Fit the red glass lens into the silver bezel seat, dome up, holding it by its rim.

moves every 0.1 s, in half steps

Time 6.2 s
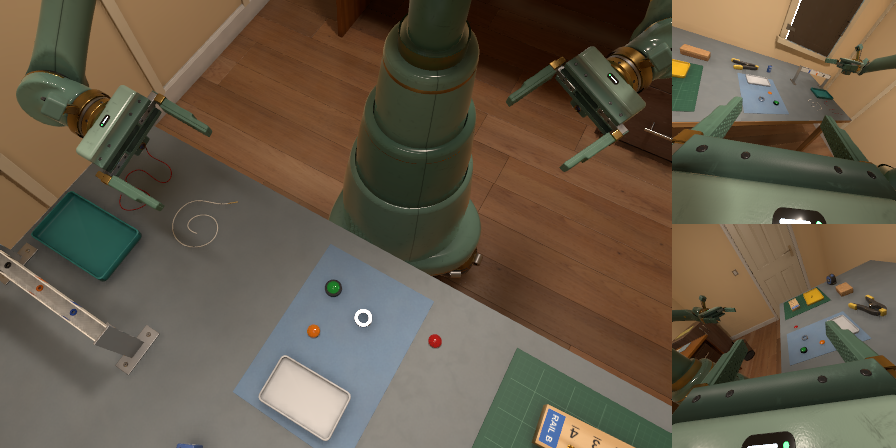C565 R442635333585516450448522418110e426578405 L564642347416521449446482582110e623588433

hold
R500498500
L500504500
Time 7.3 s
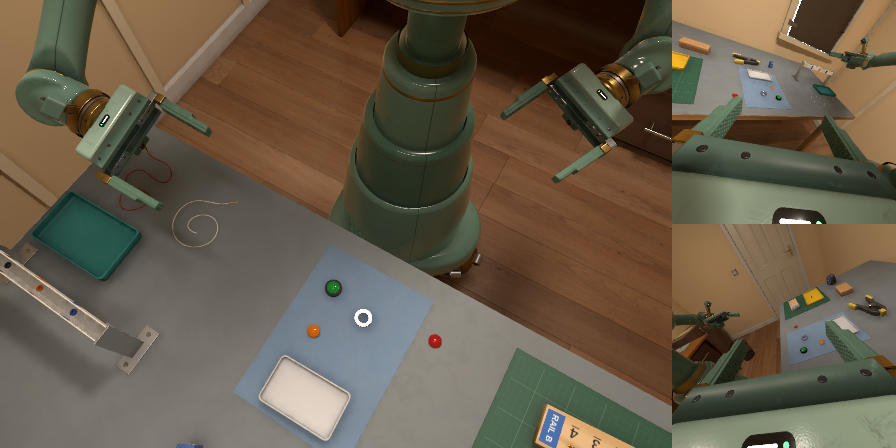C565 R442635333585516450448522418110e423583412 L564651347416521449446482582110e624596432

Re489520521 L500532500e504532498
Re491522521 L500536500e504536498
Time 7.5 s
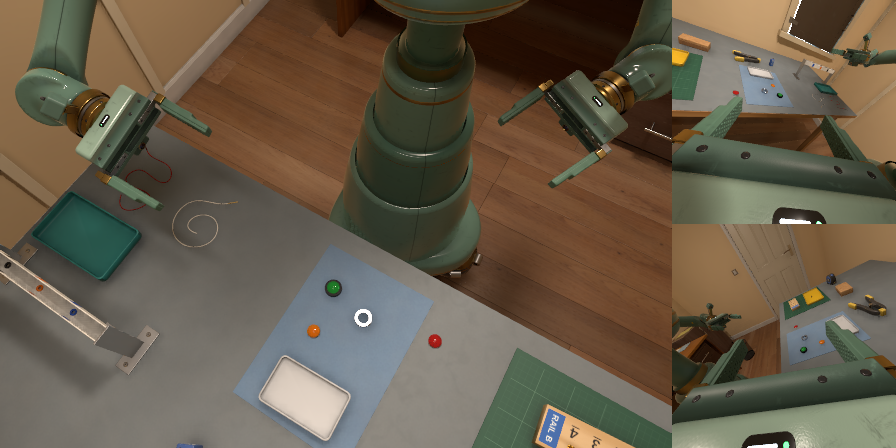C565 R442635333585516450448522418110e422585414 L564655347416521449446482582110e625599431

Re491524521 L500538500e504538498
R500498500e489524521 L500540500e504540498
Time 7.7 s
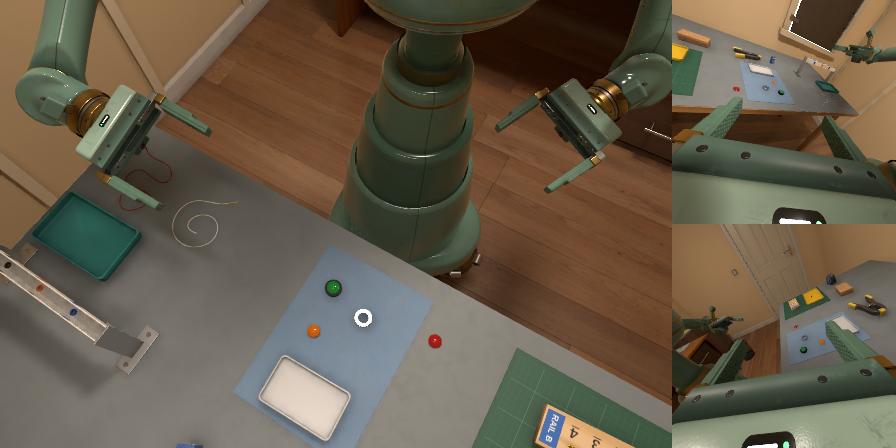C565 R442635333585516450448522418110e421588416 L564659347416521449446482582110e625603431

Re489524521 L500540500e504540498
Re491524519 L500542500e502540498
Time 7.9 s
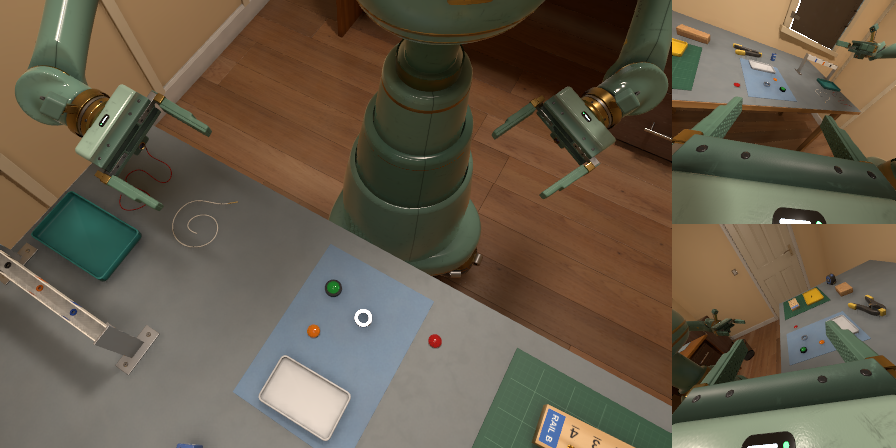C565 R442635333585516450448522418110e419590419 L564664347416521449446482582110e626608431

R500498500e491524517 L500544500e502540498
Re491524515 L500546500e502542496
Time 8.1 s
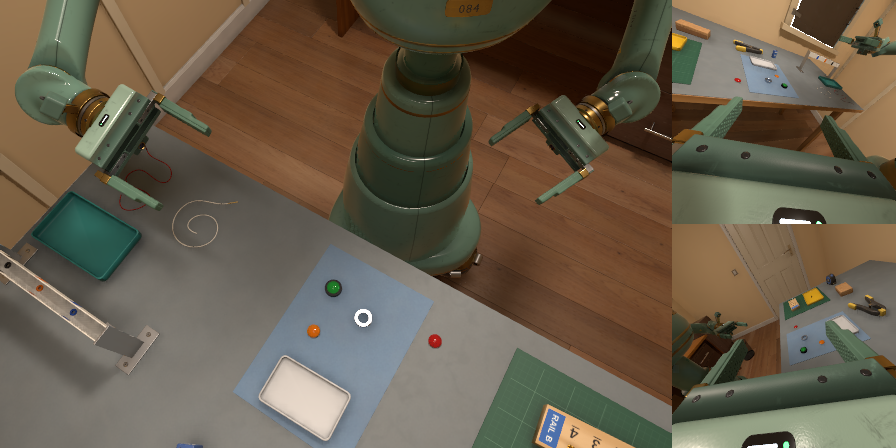C565 R442635333585516450448522418110e418593421 L564668347416521449446482582110e626612431

Re491524515 L500546500e502542496
Re493524514 L500546500e502542498
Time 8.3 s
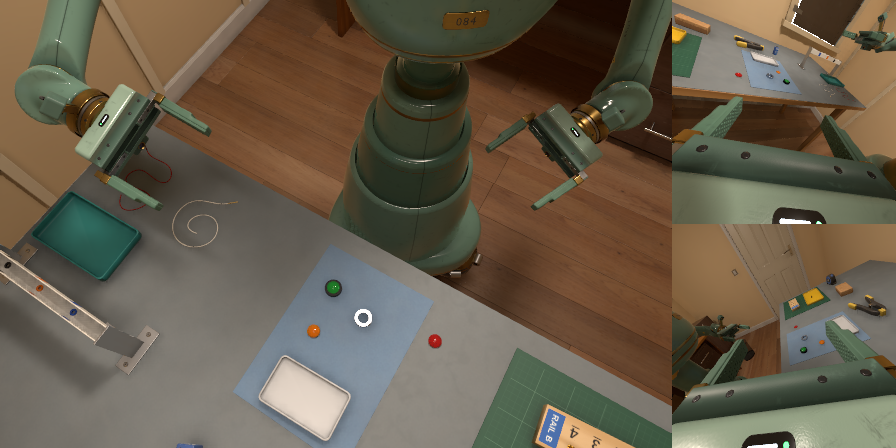C565 R442635333585516450448522418110e417596422 L564674347416521449446482582110e626617430

Re493524514 L500544500e502542498
Re493526512 L502544502e502540498
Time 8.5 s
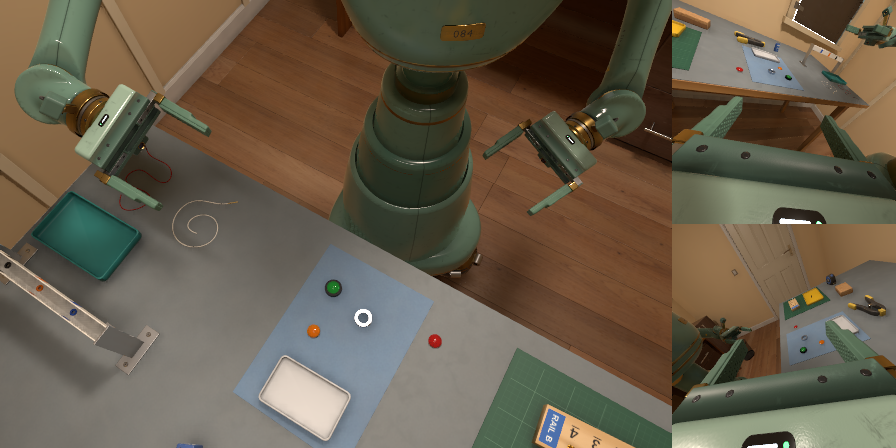C565 R442635333585516450448522418110e416598424 L564679347416521449446482582110e626622430

Re495526512 L502544502e502540498
Re495526510 L500542500e502540498
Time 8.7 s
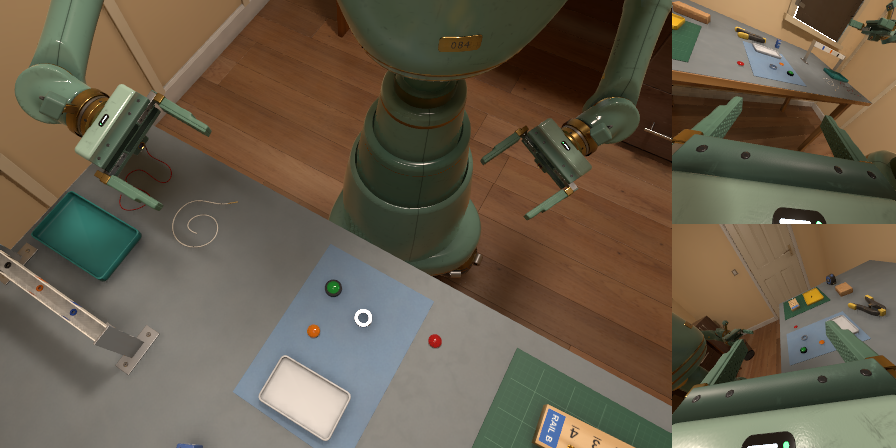C565 R442635333585516450448522418110e416601425 L564684348416521449446482582110e626626430

Re495526510 L500540500e502540498
Re495526510 L500540500e504538498
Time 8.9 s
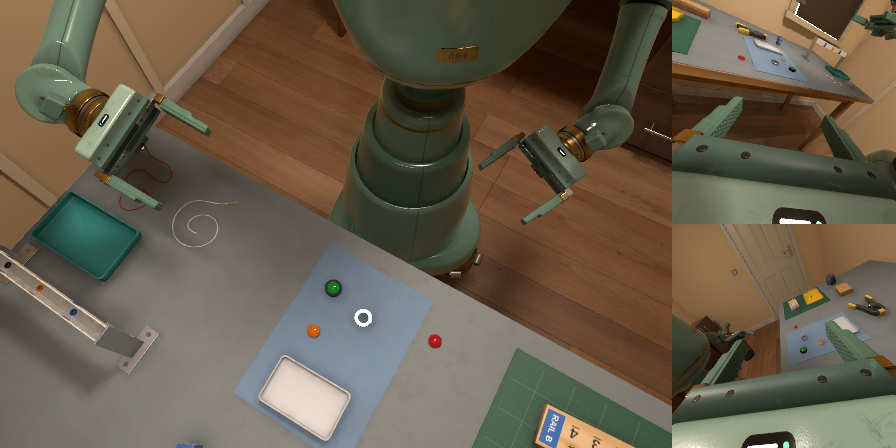C565 R442635333585516450448522418110e415604426 L564687347416521449446482582110e627630429

Re497526508 L500538500e504538498
Re497526508 L500534500e504536500
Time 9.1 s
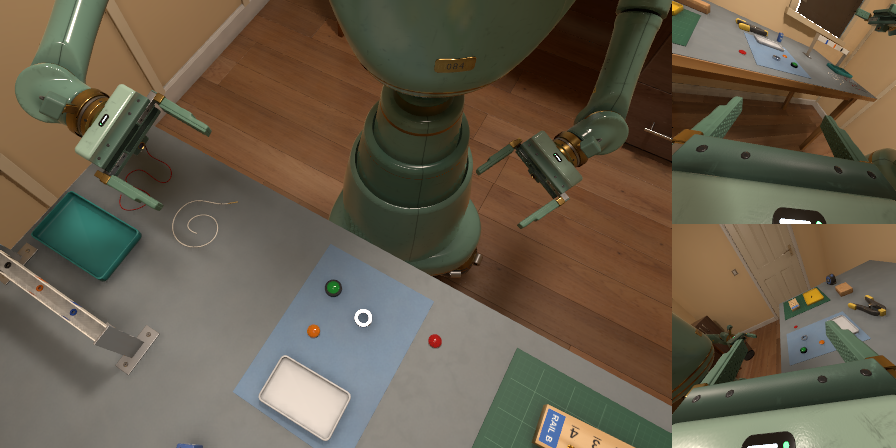C565 R442635333585516450448522418110e415606427 L564692347416521449446482582110e627635429

R500500500e498524506 L500532500e504534500
Re500520504 L500528500e502530498
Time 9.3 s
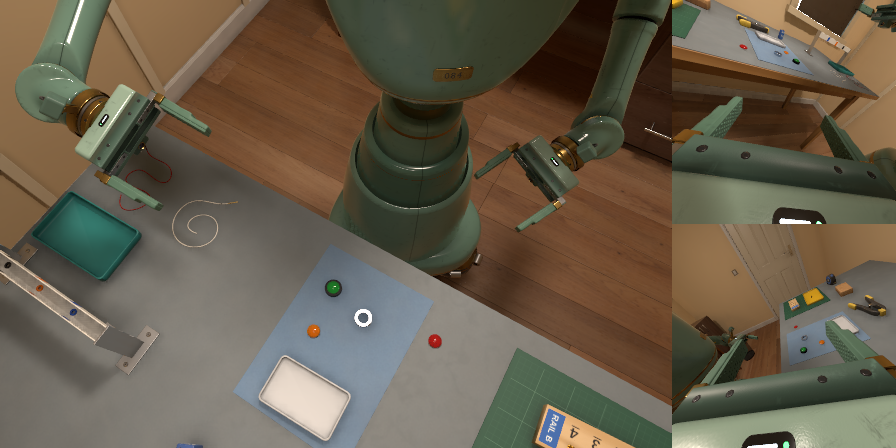C565 R442635333585516450448522418110e415609428 L564696347416521449446482582110e628638429

Re500518504 L500526500e502524498
Re500516502 L500524500e502522498
